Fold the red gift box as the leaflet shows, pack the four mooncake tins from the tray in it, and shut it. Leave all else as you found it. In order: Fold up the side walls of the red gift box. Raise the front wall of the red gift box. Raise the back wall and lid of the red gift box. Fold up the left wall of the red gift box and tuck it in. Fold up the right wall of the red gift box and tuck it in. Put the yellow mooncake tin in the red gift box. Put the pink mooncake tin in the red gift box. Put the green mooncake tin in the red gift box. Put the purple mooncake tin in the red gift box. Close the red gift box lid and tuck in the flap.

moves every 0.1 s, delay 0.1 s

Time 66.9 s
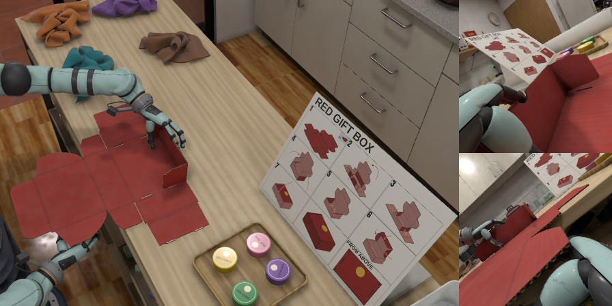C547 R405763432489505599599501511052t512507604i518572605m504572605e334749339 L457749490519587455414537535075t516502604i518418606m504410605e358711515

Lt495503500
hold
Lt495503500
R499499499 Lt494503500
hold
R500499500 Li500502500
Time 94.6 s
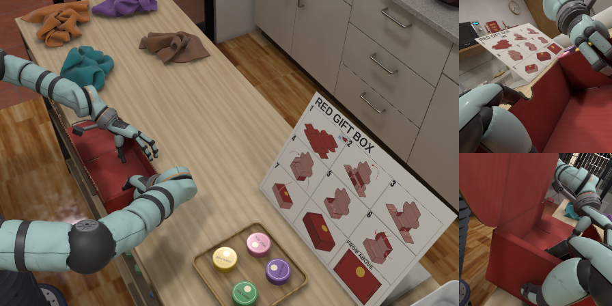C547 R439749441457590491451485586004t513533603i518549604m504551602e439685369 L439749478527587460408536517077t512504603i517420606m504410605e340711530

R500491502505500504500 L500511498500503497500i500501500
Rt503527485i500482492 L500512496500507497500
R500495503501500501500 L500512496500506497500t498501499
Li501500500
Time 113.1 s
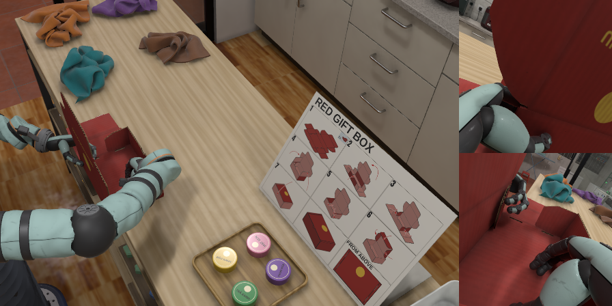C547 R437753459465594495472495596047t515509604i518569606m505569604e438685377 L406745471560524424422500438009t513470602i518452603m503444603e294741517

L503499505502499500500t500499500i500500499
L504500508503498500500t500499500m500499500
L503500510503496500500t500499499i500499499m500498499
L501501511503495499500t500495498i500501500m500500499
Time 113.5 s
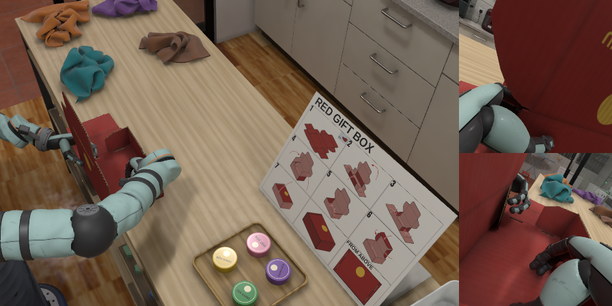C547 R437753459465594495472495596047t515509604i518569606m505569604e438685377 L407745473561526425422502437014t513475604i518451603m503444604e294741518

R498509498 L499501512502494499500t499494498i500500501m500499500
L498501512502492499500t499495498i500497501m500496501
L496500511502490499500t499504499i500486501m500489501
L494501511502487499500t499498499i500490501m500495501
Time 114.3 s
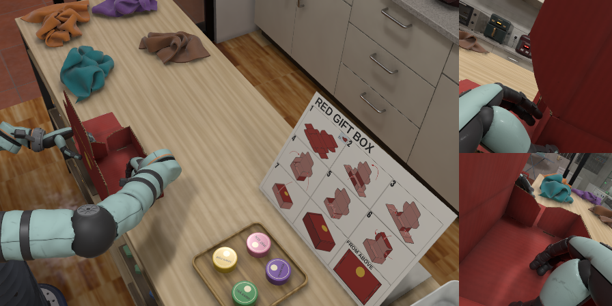C547 R437753459465594495473495596047t515510604i518569606m504570604e438685377 L403746483581527448445507417038t513484604i518434605m503433605e284750498

L460509500498494499500t500509501i500493500m500492500e457493471
L458512494496497500500t501504501i500497500m500497500e455489471
L466514491495499501500t500507501i500494500m500494500
L479519492495502501500t500503500i500497500m500497500
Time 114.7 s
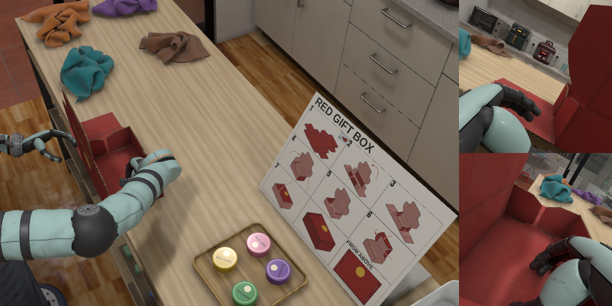C547 R437753459465594495473495596047t515510604i518569606m504570604e438685377 L388750485586525457454504411052t512492604i518429605m503426605e266748485

L493529496497508500500t500505500i500495500m500496500
L500531500499510500500m500499500
L501517502500506500500m500501500
Lm500501500
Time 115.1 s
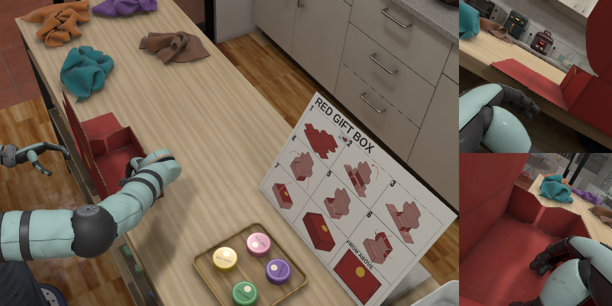C547 R437753459465594495473495596047t515510604i518569606m504570604e438685377 L382761482582524448447500415061t512497605i518424605m503422605e261746485

hold
L501499499
L505499503
L517499511500498500500
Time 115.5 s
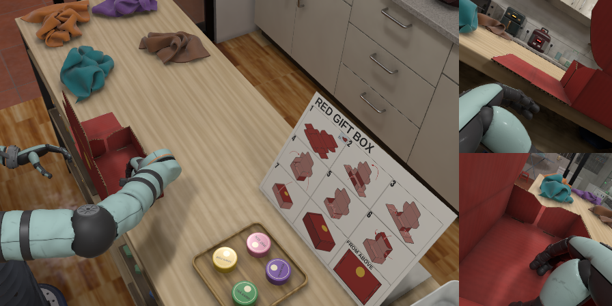C547 R437753459465594495473495596047t515510604i518569606m504570604e438685377 L382763483581524447445500416062t513498605i518424605m503423605e262745486

L522491515502497500500
L514471508508498499500
L509459502513501498500e509496524
L517462503512505499500e520492542
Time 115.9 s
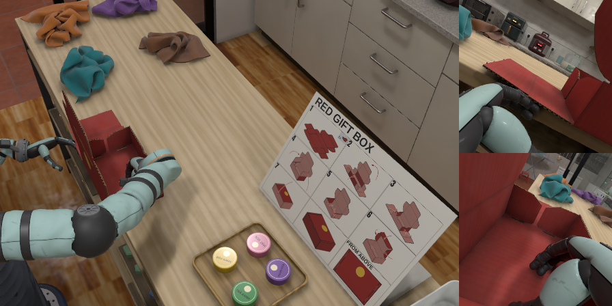C547 R437753459465594495473495596047t515509604i518569606m504570604e438685377 L389757487583526450448505415061t513498605i518424605m503424605e268747491

L526471505511508500500t500502500i501497500m500498500e530490549
L526478501511509499500i501496500e531490541
L522483497510508497500t500504500i501494500m500496500e526492529
L517489496507506497500i502494500m500496500e520495518
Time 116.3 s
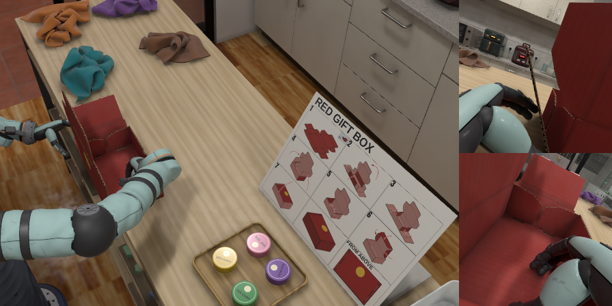C547 R437753459465594495473495596047t515509604i518569606m504569604e438685377 L398745488578533448440520423064t512499605i517422605m503423605e279744508

L513493498506505497500t500504500i502494500m500495500e515497511
L511495499505504497500t500504500i502494500m500495500e512498507
L510495499506504496500t500504500i501495499m500496500
L508493498510505493500i501496499
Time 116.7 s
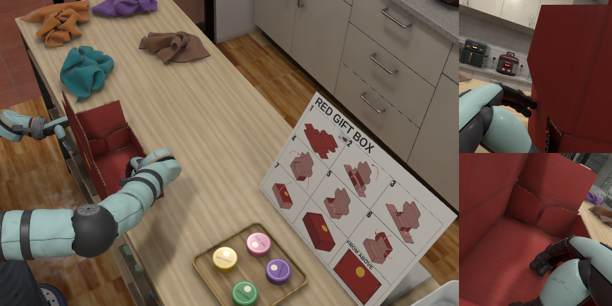C547 R437753459466594495473495596047t515509604i518569606m504570604e438685377 L404741487576535445435530430075t512504605i518415605m503418605e286742514

L505493497512505491500
L501493496513505489500i500499500
L499494496511504490500i500501501
L499497497506502494500i500503501
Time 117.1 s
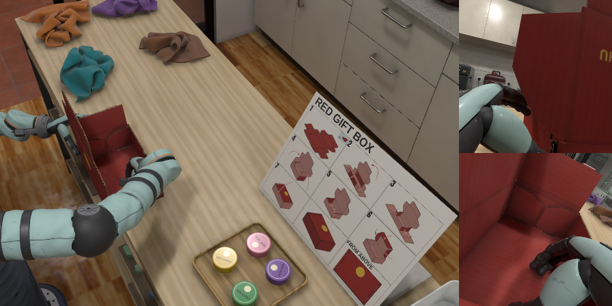C547 R437753459465594495473495596047t515509604i518569606m504570604e438685377 L406739486577534445436550441081t512506604i518410604m503415605e287743513

Li500504501
hold
Li500503501
Li500503501
Li500504501
L501499499i500504501
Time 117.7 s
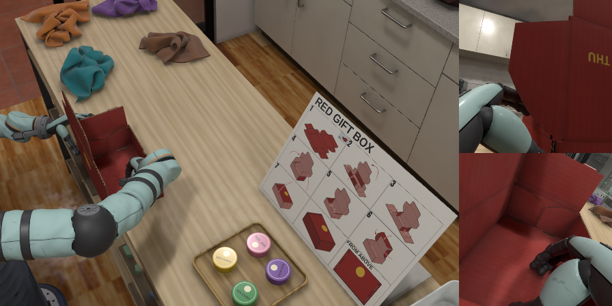C547 R437753459466594495473495596047t515509604i518569606m504570604e438685377 L406738486577532446438556445079t512506605i518413605m503415605e287745510

hold
hold
L502499497502508499500
L505499495503516498500
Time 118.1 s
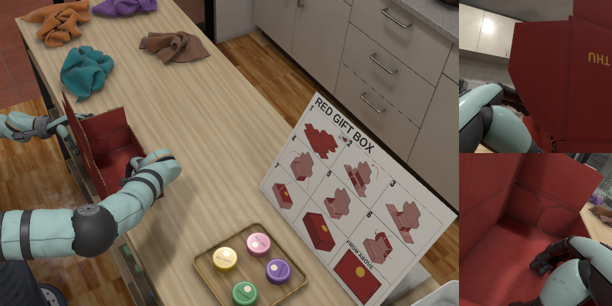C547 R437753459465594495473495596047t515509604i518569606m504570604e438685377 L406738486577532446438556445078t512506605i518415605m503415605e287745510

L506498495503519499500
L506498494503519500500
L507500493502519502500m501501500
L508501492501519505500i501500500
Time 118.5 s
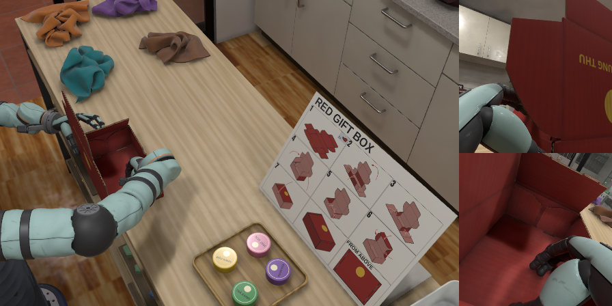C547 R437753459466594495473495596047t515508604i518569606m504569604e438685377 L407738484562533429428560465079t512506605i518416606m502413605e293737522

L508503493502518509500i500498500m501504501
L507504495503515513500
L506505496505510515500m500505501
L505506496508506516500
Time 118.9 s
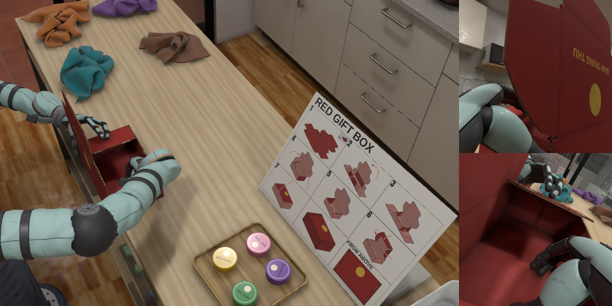C547 R437753459466594495473495596047t515509604i518569606m504569604e438685377 L409739481541539418417553484081t513508604i518415606m504412605e305723534

L505506496511503516500m499504501
L504505497513501514500t498496501m499504501
L501504499515503511500
L499503501516507509500t498497501
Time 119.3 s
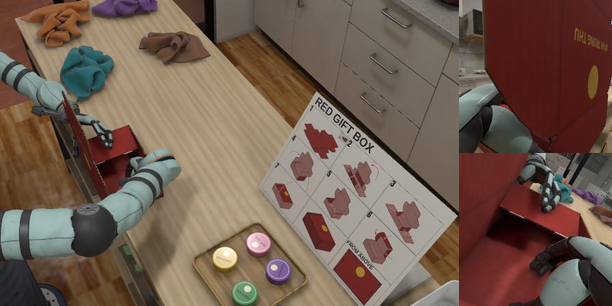C547 R437753459466594495473495596047t515509604i518569606m504569604e438685377 L410742480523559423406533497081t514510604i518415606m505416605e316703543

L497503503516510506500t499491502i500505501m499504500
L496502503514512504500t499487503i500508502m499506501
L497501502512511502500t500486502i500509501m499509500
L499501501511508501500t500488502i500508501m499510500
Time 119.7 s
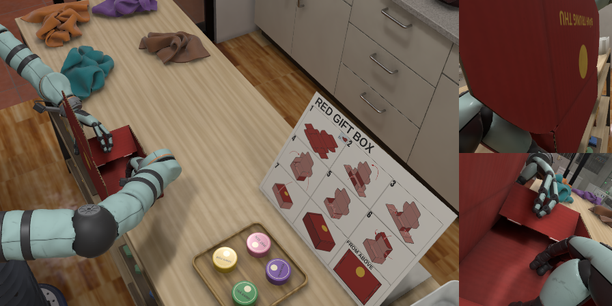C547 R437753459465594495473495596047t515509604i518569606m504570604e438685377 L409744481508576436404524516073t513502606i518419607m505414605e326684544

L501501501510506500500t499490501i500506500m499510500e511487497
L503501501508506499500t499490501i500505500m499510500
L503501502507507500500t500491500m499509500
L502502502507508500500t501491500i500504500m500509500
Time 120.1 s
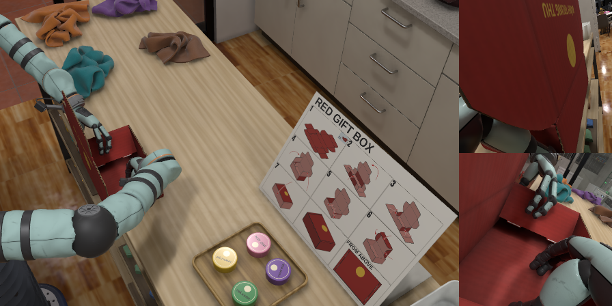C547 R437753459465594495473495596047t515509604i518569606m504570604e438685377 L409745482503585447407522529058t512494607i518428607m504419605e330679543

L503502501506508500500t501492500i500504500m500509500
L503502502505509500500t500492499i500505499m500509499
L504502502504510500500t500491498i500505499m499508499
L504502502504510500500t500491498i500505499m499508500
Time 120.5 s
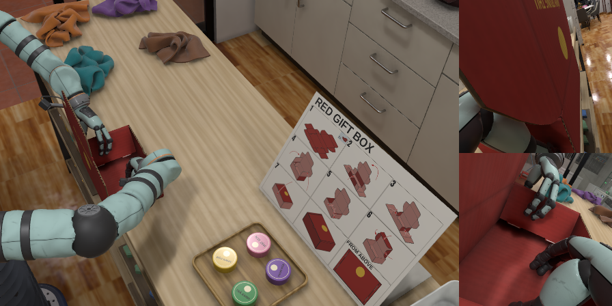C547 R437753459465594495473495596047t515509604i518569606m504570604e438685377 L410746483497589455412519543045t513486607i518432607m504425605e334677541

L505502503504511500500t501486495i500510497m500513499
L506502503504512500500t501481494i500514496m500513499
L506503503503512501500t500496500i500502500m500502500
L507502502503513501500t499506502i500493502m500492500
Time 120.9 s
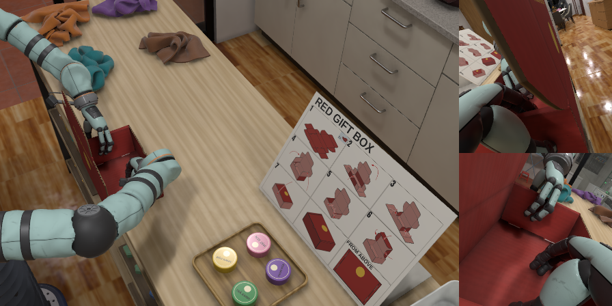C547 R437753459466594495473495596047t515509604i518569606m504570604e438685377 L411747485490592461421516559027t514478604i518442604m504435604e338678539

L508503502504514503500i500491502
L507504501506515506500t499503501i500497501m500496500
L506503501506516506500
L506503502506515505500t500496498i500505499m499503501
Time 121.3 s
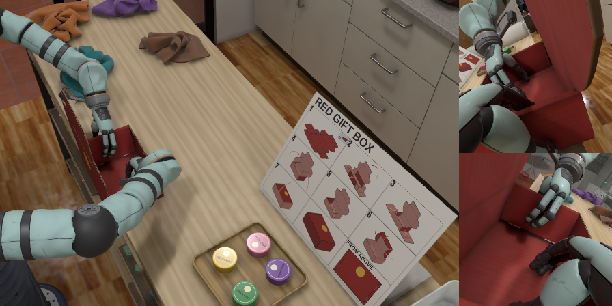C547 R437753459465594495473495596047t515509604i518569606m504570604e438685377 L414749486478593470435509575039t513483606i518434606m504428604e347679534

L505502501504512504500m499507501
L503501500502508503500t500495499m500511501
L501500501501505502500m500512500
Lt500496500m500501500
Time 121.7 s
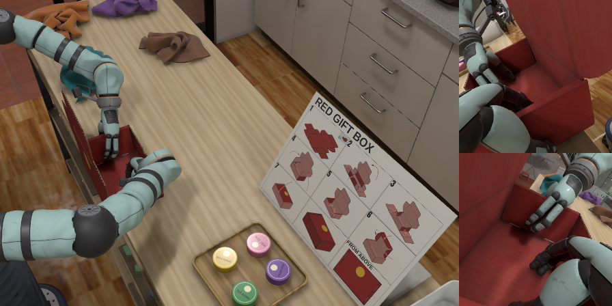C547 R437753459465594495473495596047t515510604i518569606m504570604e438685377 L415750487468593480450501586030t513478605i518437606m503434605e355680528

L499499501499501500500t500495498i499505499m500502499
L499499501498501500500t501483494i499513497m500506498
L499499502497501500500t503472488i499521494m500512496
L499499502496501499500t504471486i499523492m500513495
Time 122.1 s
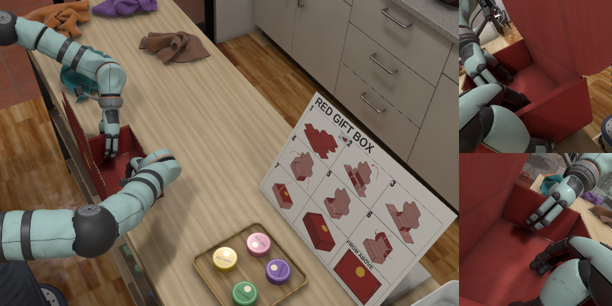C547 R437753459465594495473495596047t515510604i518569606m504570604e438685377 L415750487467592480452501588025t513476604i518439605m503436606e356680527

L498498502495501498500t503471486i499523492m501513496
L498497502495500498500
L500497501496500498500t503473487
Lt504474487i500517493m500506498
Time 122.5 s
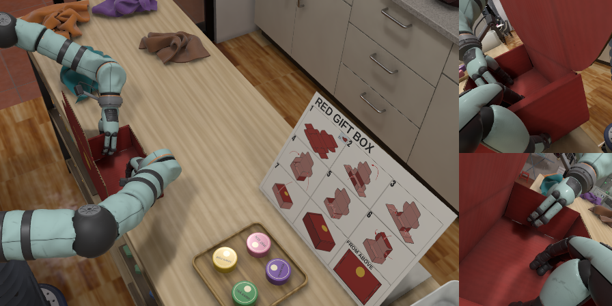C547 R437753459465594495473495596047t515509604i518569606m504569604e438685377 L414750488468591474453509588008t513468602i516448604m504447603e354683529

Lt504474487
Lm500504499
L501496498t504473486i502516494m500504499
L501494498497500500500
L501492498493500499500i501517493m500505498
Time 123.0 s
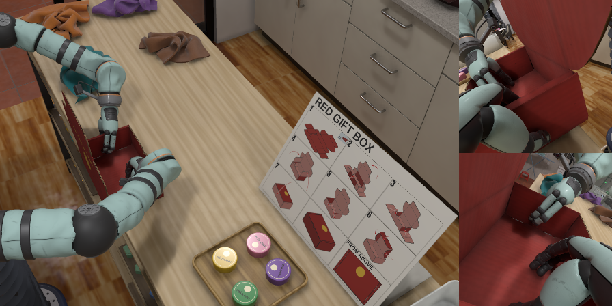C547 R437753459466594495473495596047t515509604i518569606m504569604e438685377 L414750489469591473453511588004t513466603i516450604m504450603e354683529

L500490499491500498500
L499489499492501498500
L500492499495501499500
L500494500
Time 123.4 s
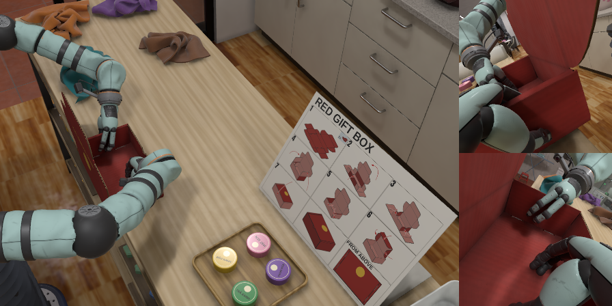C547 R437752459465594496473494596048t515508604i518569606m506569603e438685376 L414748488471588463454521586004t515466603i522450605m504450603e353686530

hold
hold
L500502497499500504500t500476488i495516493
L501508495500500508500t500480490i495514493m500503498
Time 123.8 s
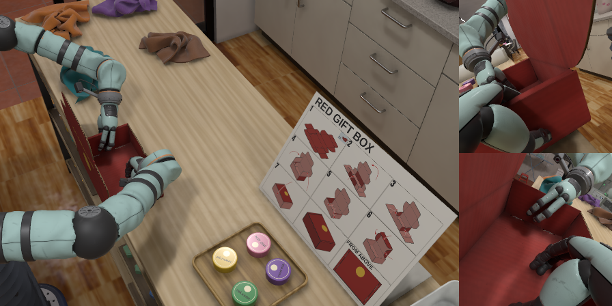C547 R437752459465594496473493596048t515508604i518569606m506569603e438685376 L414748488470588462454521586004t515466603i522450605m504450603e353686530

L501511493500500510500t499482492i496512495m500502499
L502512492501500509500t501483492i499510495m500501499
L502511492501500507500t502482492i500510496m500500501
L501511493t501487495i500507497
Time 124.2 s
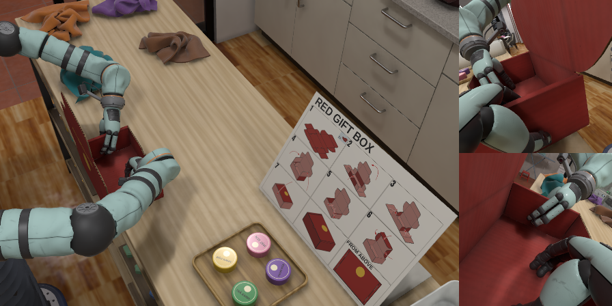C547 R437753459466594495473495596048t514507604i518569606m504567604e438685377 L414751487462585463451516586005t513468603i517451604m504451602e356688526

L501511494t500495498i500502499m500500501
L501512493t499500500i500498500m500499499
L501512493t499500500i500497501m500498499
Lt499498499i500495501m500497499
